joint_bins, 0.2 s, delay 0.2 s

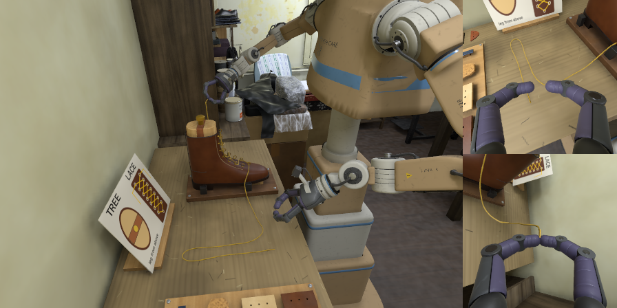R joints 40 68 -67 107 -7 -1 96, 483 -262 267, 68 60 -42, 61 -15 78, 0, tips 0 -7 130, 0 7 131. L joints -21 53 -45 121 28 -28 117, 310 279 115, 77 -20 -61, -31 -95 -7, 15, tips 0 16 131, 0 -15 130. Torso joints 667. Base. Camera 447 828 642, -4 -86 -51, -100 8 -5

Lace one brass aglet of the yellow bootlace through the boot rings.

122 106 129 104 118 124 163 0 128 128 128 128 128 128 131 121 128 103 123 145 138 30 128 128 128 128 128 128 128 128 128 128
